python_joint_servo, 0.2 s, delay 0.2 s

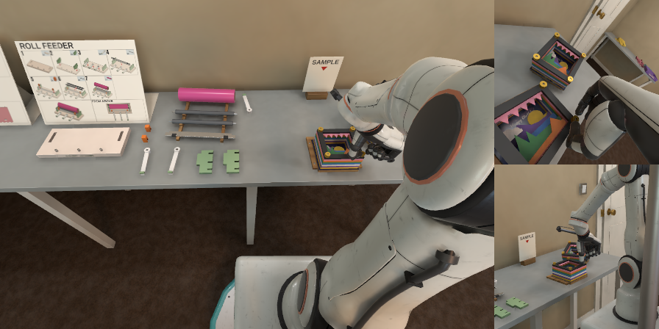R joints 15 1 129 -63 47 82, 487 -222 859, -1 1 -100, 29 -96 -1, 5, tips 24 48 154, 25 86 156, 9 61 105, -14 57 93, -30 55 85. Torso joints 417. Base. Head 0 54. Camera 14 156 1473, 58 0 -81, 0 -100 0
arm.servo_j([0.270, 0.023, 2.256, -1.104, 0.822, 1.436])
arm.gripper.move(0.005)
arm.move_thumb(0.024, 0.048, 0.154)
arm.move_index(0.025, 0.086, 0.156)
arm.move_middle(0.009, 0.061, 0.105)
arm.move_ring(-0.014, 0.057, 0.093)
arm.move_little(-0.030, 0.055, 0.085)
torso.move(0.417)
base.move(0.000, 0.000, 0.000)
head.move(-0.001, 0.949)

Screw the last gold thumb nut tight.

arm.servo_j([0.401, -0.060, 2.347, -0.918, 0.431, 1.045])
arm.gripper.move(0.003)
arm.move_thumb(0.025, 0.049, 0.154)
arm.move_index(0.025, 0.082, 0.156)
arm.move_ring(-0.014, 0.057, 0.094)
arm.move_little(-0.030, 0.055, 0.084)
